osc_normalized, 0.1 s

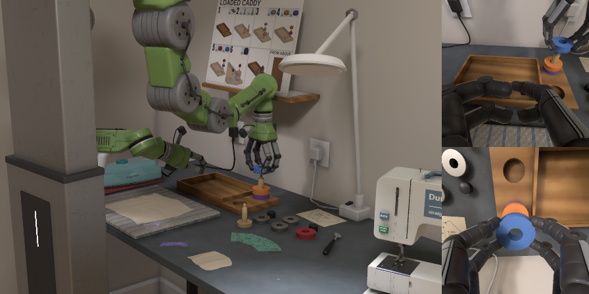R 564 -92 120, 0 0 -100, 14 99 0, 38, tips 18 -26 146, 18 27 146, -18 26 146, -18 -26 146. L 428 40 129, 89 -8 -44, -9 -100 0, 0, tips 0 0 147, 18 -11 108, -18 -11 108, -18 11 108. Base. Camera -906 -1354 665, 69 68 -24, 70 -71 0

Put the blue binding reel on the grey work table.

[-0.041, -0.074, 0.025, 0.000, 0.000, 0.000, 0.65, 0.000, 0.000, 0.000, 0.000, 0.000, 0.000, 0.000, 0.000, 0.000, 0.000, 0.000, 0.000, 0.001, 0.002, -0.001, 0.000, 0.000, 0.000, 1.00, 0.000, 0.000, 0.000, 0.000, 0.000, 0.000, 0.000, 0.000, 0.000, 0.000, 0.000, 0.000, 0.000, 0.000, 0.000]
